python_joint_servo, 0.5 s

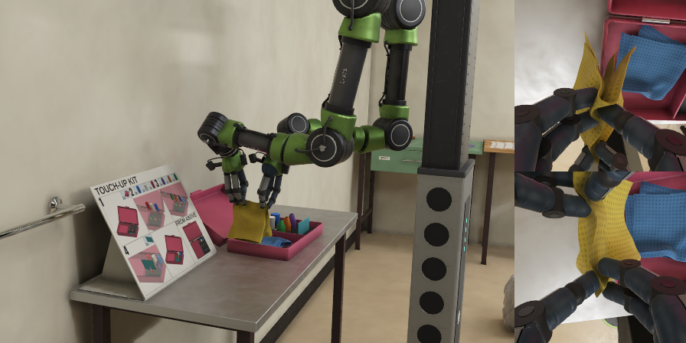R joints -46 -5 106 23 -61 130, 369 114 1020, 21 5 -98, -3 -100 -6, 0, tips 0 -7 145, 12 6 147, -12 8 145. L joints -3 4 96 46 -104 107, 444 116 1021, -20 -7 -98, 1 -100 7, 0, tips 0 6 144, 12 -9 144, -12 -7 147. Torso joints 844. Base. Camera -325 1735 1418, 40 -90 -17, -91 -41 2
right.servo_j([-0.811, -0.091, 1.845, 0.399, -1.071, 2.272])
right.gripper.move(0.000)
right.move_thumb(0.000, -0.007, 0.145)
right.move_index(0.012, 0.006, 0.147)
right.move_middle(-0.012, 0.008, 0.145)
left.servo_j([-0.049, 0.071, 1.668, 0.806, -1.806, 1.865])
left.gripper.move(0.000)
left.move_thumb(0.000, 0.006, 0.144)
left.move_index(0.012, -0.009, 0.144)
left.move_middle(-0.012, -0.007, 0.147)
torso.move(0.844)
base.move(0.000, 0.000, 0.000)

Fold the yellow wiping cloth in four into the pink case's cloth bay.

right.servo_j([-0.744, -0.183, 1.812, 0.483, -0.988, 2.139])
right.move_thumb(0.000, 0.018, 0.130)
right.move_index(0.012, -0.017, 0.136)
right.move_middle(-0.012, -0.009, 0.137)
left.servo_j([-0.152, 0.061, 1.561, 0.784, -1.655, 1.855])
left.move_thumb(0.000, -0.017, 0.130)
left.move_index(0.012, 0.003, 0.139)
left.move_middle(-0.012, 0.016, 0.136)
